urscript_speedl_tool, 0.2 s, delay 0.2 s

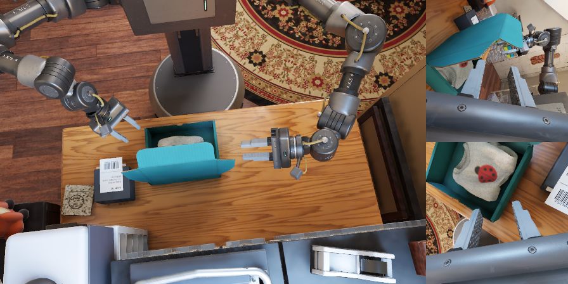R -287 985 331, 45 87 -20, -67 19 -71, 46. L 70 902 246, -98 20 0, -17 -81 57, 36. Base. Camera 1160, -3 96 29, 100 3 0

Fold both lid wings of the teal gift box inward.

speedl(in_tool([0.047, 0.114, -0.063, 0.28, 0.23, -0.49]), a=5) # right
rq_move(167) # right
speedl(in_tool([-0.004, -0.014, 0.001, 0.17, -0.19, 0.49]), a=5) # left
rq_move(180) # left
set_base([0.000, 0.000, 0.00])
